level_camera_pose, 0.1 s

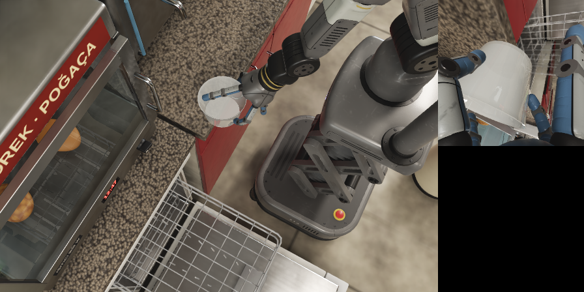R 37 862 399, -51 85 -7, 5 -5 -100, 71, tips 0 -47 123, 81 0 120, 0 38 123, -85 0 118. Camera 1862, 0 95 33, 100 0 0
R509715350449585493505495400071t500500500i500500500m500500500r500500500

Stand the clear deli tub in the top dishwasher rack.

R513719337450586485519494402057t500508499i504500497m500490498
